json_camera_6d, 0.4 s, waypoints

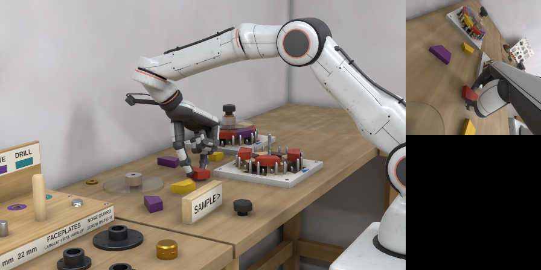R -18 88 1711, 14 99 2, 67 -11 73, 14, tips 21 42 176, 22 92 178, 9 61 96, -14 57 86, -30 56 78. Base. Camera 503, -1 -97 -22
{"arm": {"position": [-0.018, 0.088, 1.711], "rotation": [-0.729, 0.085, 0.680, 0.671, -0.108, 0.733], "gripper": 0.014, "thumb": [0.021, 0.042, 0.176], "index": [0.022, 0.092, 0.178], "middle": [0.009, 0.061, 0.096], "ring": [-0.014, 0.057, 0.086], "little": [-0.030, 0.056, 0.078]}, "base": [0.000, 0.000, 0.000]}

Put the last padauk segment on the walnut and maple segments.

{"arm": {"position": [0.031, 0.029, 1.730], "rotation": [-0.807, 0.107, 0.581, 0.569, -0.123, 0.813], "gripper": 0.000, "thumb": [0.022, 0.054, 0.173], "index": [0.023, 0.079, 0.174], "middle": [0.009, 0.061, 0.091], "ring": [-0.015, 0.058, 0.081], "little": [-0.030, 0.058, 0.073]}, "base": [0.000, 0.000, 0.000]}
